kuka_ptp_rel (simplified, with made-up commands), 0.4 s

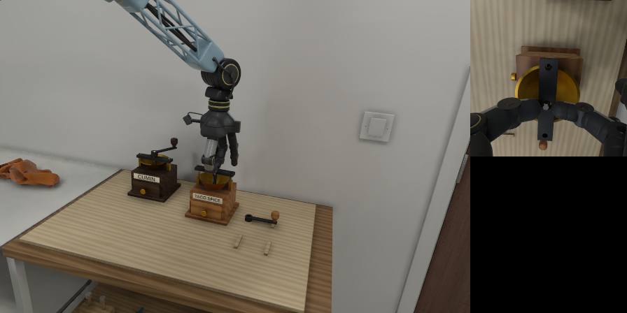R joints -17 55 -25 77 24 55 -34, 857 30 154, -3 -1 -100, 94 35 -3, 14, tips 0 -21 159, 30 96 176, 0 15 161, -30 95 176. Torso joints 627. Camera 142 -557 550, 76 55 -36, 61 -79 6

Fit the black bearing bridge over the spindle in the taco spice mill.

PTP_REL {A1 0.20, A2 0.70, A3 0.37, A4 0.04, A5 0.12, A6 -0.80, A7 -0.05}
GRIP(0.0)
